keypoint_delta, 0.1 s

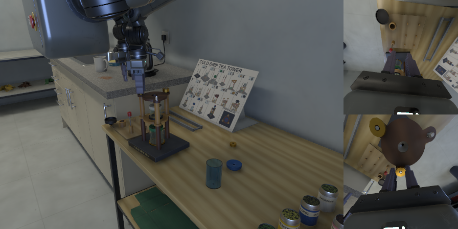R -129 302 1006, 0 100 0, -5 0 -100, 27. L -202 306 1199, 8 98 -15, 88 0 47, 28. Base. Camera 1312, -1 38 93, 100 2 0

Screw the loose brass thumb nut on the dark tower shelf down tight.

R500500502500500489499500508 L500500501 B500500500
